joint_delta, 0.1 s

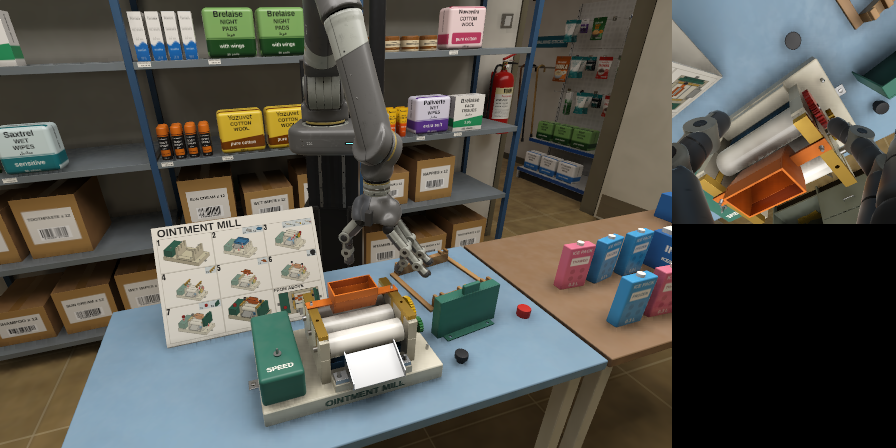R joints -9 40 16 121 -36 25 -33, 475 176 198, 1 0 -100, 25 97 1, 101, tips 0 -68 176, 30 119 162, 0 56 178, -30 123 159. Torso joints 969. Base. Camera 1247 193 664, -89 -13 -43, -13 99 -3

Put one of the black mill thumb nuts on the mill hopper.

R448543475519426435460488t500509500i500506495m500497500r500502498
